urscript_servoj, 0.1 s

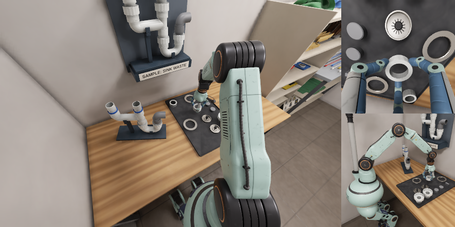R joints 29 37 90 6 45 -113, 461 -268 74, 0 0 -100, 18 98 0, 51, tips 0 -31 146, 29 17 146, -30 18 146. Torso joints 246. Base. Camera 42 174 708, 56 -30 -78, -47 -88 0
servoj([0.5064, 0.6501, 1.5732, 0.1131, 0.7851, -1.9721])
rq_move(164)
set_thumb([0.000, -0.031, 0.146])
set_index([0.029, 0.017, 0.146])
set_middle([-0.030, 0.018, 0.146])
set_torso([0.246])
set_base([0.000, 0.000, 0.0000])

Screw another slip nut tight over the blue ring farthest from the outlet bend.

servoj([0.4383, 0.5600, 1.6201, 0.0953, 0.8263, -2.0214])
rq_move(190)
set_thumb([0.000, 0.002, 0.129])
set_index([-0.012, -0.007, 0.118])
set_middle([0.012, -0.007, 0.118])
set_base([0.000, 0.000, -0.0001])
